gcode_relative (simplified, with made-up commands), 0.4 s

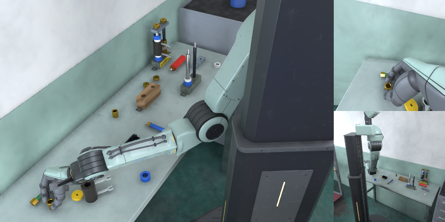R -98 667 28, -27 33 -91, 78 62 0, 17, tips 20 39 147, 30 75 149, 8 75 149, -13 49 73. Base. Camera -738 289 952, 75 1 -66, -1 -100 -3

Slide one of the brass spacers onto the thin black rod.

G91 G1 X1.0 Y-1.4 Z11.2 A0.0 B0.0 C0.0 S1.7
M100 (thumb) 0.8 2.7 -0.5
M100 (middle) -0.9 -1.4 -1.4
M100 (ring) 0.0 1.2 -2.8
